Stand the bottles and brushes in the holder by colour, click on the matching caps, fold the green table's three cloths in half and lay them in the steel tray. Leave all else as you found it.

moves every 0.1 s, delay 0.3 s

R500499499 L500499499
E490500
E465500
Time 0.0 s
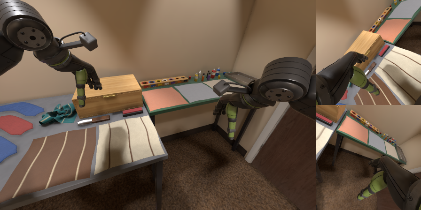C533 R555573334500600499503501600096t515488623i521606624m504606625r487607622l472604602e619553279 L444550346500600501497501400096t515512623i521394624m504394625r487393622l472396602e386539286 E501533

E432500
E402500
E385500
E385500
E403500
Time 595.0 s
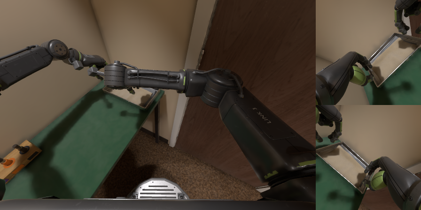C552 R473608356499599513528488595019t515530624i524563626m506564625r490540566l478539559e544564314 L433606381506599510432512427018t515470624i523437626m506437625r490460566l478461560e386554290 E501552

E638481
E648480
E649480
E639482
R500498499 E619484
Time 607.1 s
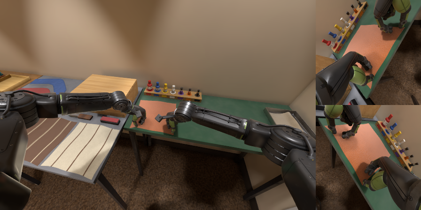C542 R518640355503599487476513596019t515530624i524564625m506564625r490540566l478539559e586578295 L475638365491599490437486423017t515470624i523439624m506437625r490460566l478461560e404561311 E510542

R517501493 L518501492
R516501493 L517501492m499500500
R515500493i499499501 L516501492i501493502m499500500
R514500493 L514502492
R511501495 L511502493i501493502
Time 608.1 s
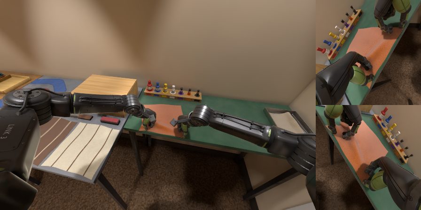C542 R531640350503599487475513596019t515530624i524564626m506564625r490540566l478539559e599578288 L488638360491599490437486423018t515470624i523438626m506437625r490460566l478461560e412562316 E510542

hold
Li503491502
R503501497 L504501497
R505501496 L506501496
R508501495 L509502494
R511501494 L511502492
R513501493 L514502491
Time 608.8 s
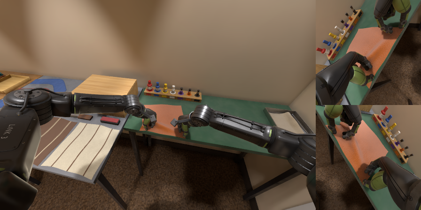C542 R532640349503599487475514596019t515530624i524563626m506564625r490540566l478539559e599578287 L489638360491599490437486423018t515470624i524437625m506437625r490460566l478461560e412562316 E510542

R515501492 L516502490i501492502
R515501491 L516502489e511500505
R516501491e512496492 L516502489e511500505
R516501491 L517502489i502493501e513502505
R516501491 L517502489
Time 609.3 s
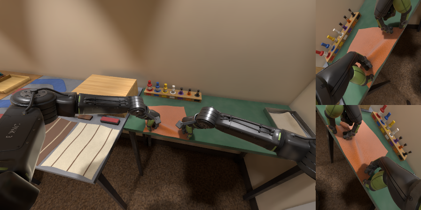C542 R537640347503599487475514596018t515530624i524563625m506564625r490540566l478539559e604578284 L494638357491599490437486423019t515470624i524436625m506437625r490460566l478461560e415562317 E510542

R516501491 L517502489i502494501
R516501491 L517502489i502495501
R513501491 L513502490
R507501493 L508502491i502495501
R503501495i499499499 L503502493i501496501
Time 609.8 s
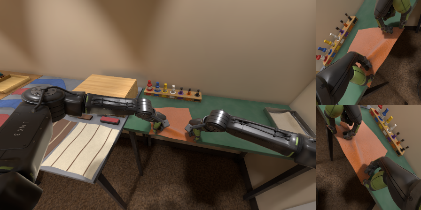C542 R545640342503599487475514596018t515530624i524563625m506564625r490540566l478539559e610576279 L502638353491599490437486423019t515470624i524435626m506437625r490460566l478461560e420562319 E510542

R501501496 L501502495
Li501497501
L500502496i501498501
R500501498i500499500 Li501499501
hold
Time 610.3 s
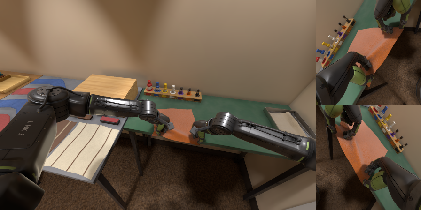C542 R548640340503599487475514596018t515530624i523563625m506564625r490540566l478539559e613575276 L505638350491599490437487423020t515470624i524434626m506437625r490460566l478461560e422563320 E510542

Li501500500
L500503495i501500500
R500501497i501498500 L500503494i501501500
R499501496 L499503493
R499501495 L499503492i500502500
R499501495i500498500 L499503492
R499501496 L499503493i500503499
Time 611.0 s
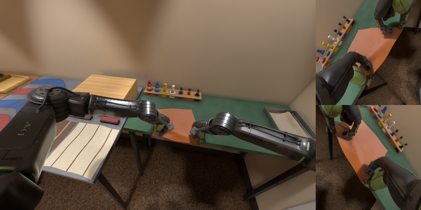C542 R548640340503599487476513596019t515530624i524564625m506564625r490540566l478539559e613575275 L505637350491599490437487423020t515470624i524434626m506437625r490460566l478461560e422563320 E510542

Li500503499
Li500503499
Li499503499
hold
Ri499497499 L498502497
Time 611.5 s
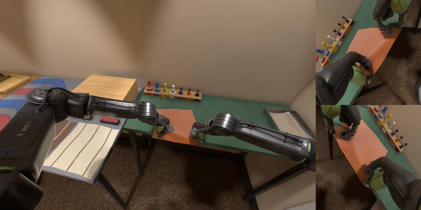C542 R548640339503599487476513596019t515530624i524564626m506564625r490540566l478539559e613575275 L505638348491599490437487423019t515470624i524435626m506437625r490460566l478461560e421563320 E510542

R499501497t500494500i499504499m500506500 L498500497t500506500i500496500m500493500
R498495496500500500500t500492500i499507499m500507500 L497494497500500500500t500508500i500492500m500490500
R497489495502500500500i499508500 L496488497501499500500i500491500m501490499
R497489493507501501500 L495489495505497498500i500495500m500496500
R498495490511501501500t500499500i501502500 L494494492509496497500i500499500m500501500
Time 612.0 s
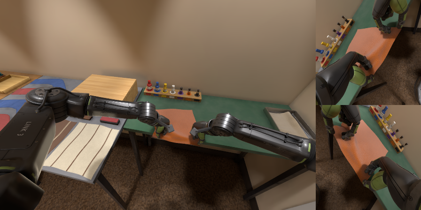C542 R548640338503599487476514596024t515527624i523565625m506567625r490540566l478539559e613575275 L504638347491599489437486424024t515473624i524435625m506433625r490460566l478461560e421563319 E510542

R498498488512501502500i501500500 L493497490510495496500e489505495
R498498488512501502500 L494498489511495496500
R498499488512502502500 L494499489511495496500
R498499488512502502500 L494498490510495496500
R498499488513501502500 L494498490510495496500
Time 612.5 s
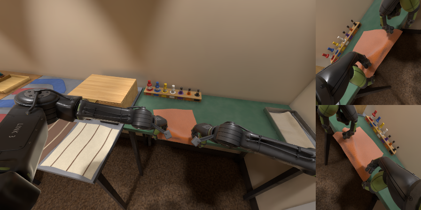C542 R547636334501600503477497597034t515522624i524572625m506571625r490540566l478539559e617577269 L501634344496600502442500419034t515478624i524428625m506428625r490460566l478461560e416563318 E510542

R498498489513501502500 L494498490511494497500
R498500490512502502500e503510486 L495500491511494497500
R499502492513502502500 L496502492511495496500
R498503493513501501500 L496502494511495496500
R498502493512501501500 L496502494510495496500
